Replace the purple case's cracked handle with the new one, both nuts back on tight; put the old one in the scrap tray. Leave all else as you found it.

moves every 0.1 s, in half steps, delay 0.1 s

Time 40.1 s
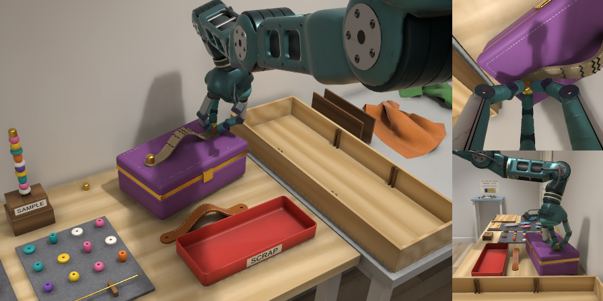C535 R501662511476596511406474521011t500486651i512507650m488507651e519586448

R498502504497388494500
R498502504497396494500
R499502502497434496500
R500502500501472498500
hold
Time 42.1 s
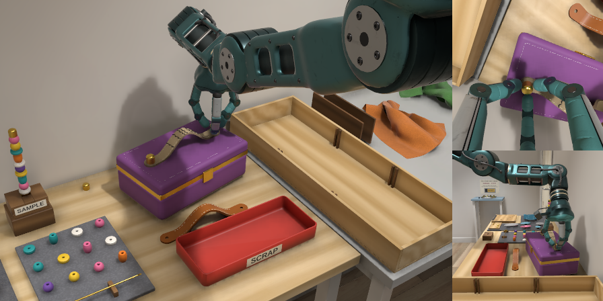C535 R500662511498600499416498446022t500481651i516510651m483510652e514592443

Rt500498501i502501501m498501500
hold
Rt500499500
Rt500503500i499499500m502499500
R500500500500498500500t500505500i497498500m503498500
Rt500505500
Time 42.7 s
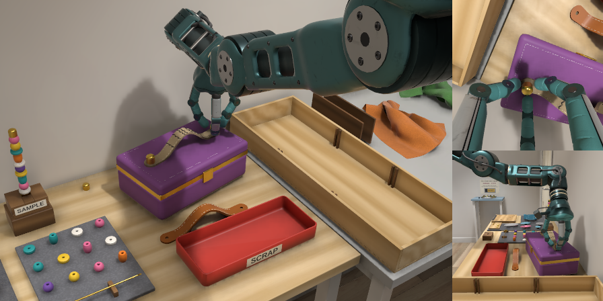C535 R500662511500600500416500445023t500481652i517510652m483510652e513593442

R500500500500496500500t500504500i496498500m504498500
R500500500500494500500m504498500
R500500500500492500500t500507497i492495496m508495496
R500500500500486500500t500514493i483490490m516490490
R498500499500458500500t500513493i486492491m514492491
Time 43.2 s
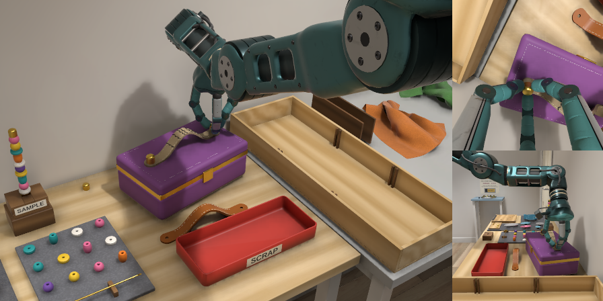C535 R500662511500600500419500441014t500486652i513508651m486508652e513595441

R498500499500426500500t500510495i488493493m512493493
R500500500500408500500t500511495i488493493m513493493
R501500498500402500500t500513493i485491491m515491491
R501500498500404500500t500515492i483490489m517490489
R500500500500410500500m518490489
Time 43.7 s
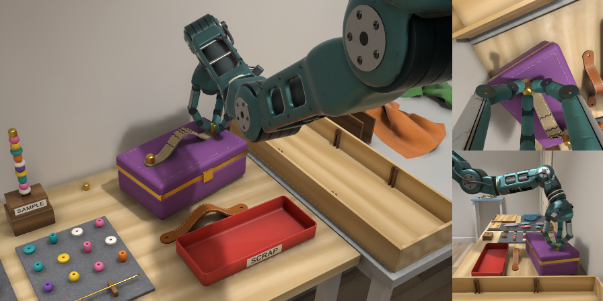C535 R500662511500600500476500403012t500486652i512507651m487507651e520608433

R500494500500442500500
R501488498
R501480498500496500500t500512494i486492492m514491492
R501480498t500510495i489493494m511493494
R500484500
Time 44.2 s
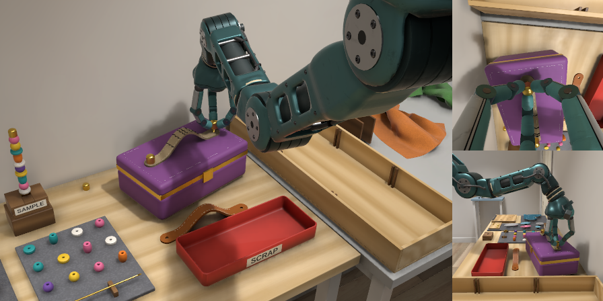C535 R500658511500600500510500401012t500486652i512507651m487508651e524611432

R500494500
hold
hold
R512502486500506500500
R527504472500510500500
R537512461500512500500
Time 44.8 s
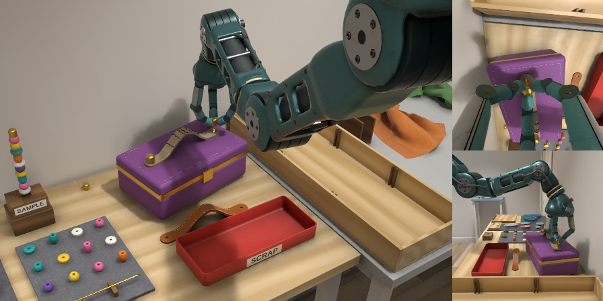C535 R502658509500600500508500400012t500486652i513507651m487508651e525614429

R537516461500512500500
R523524474
R508526490
R500520500
hold
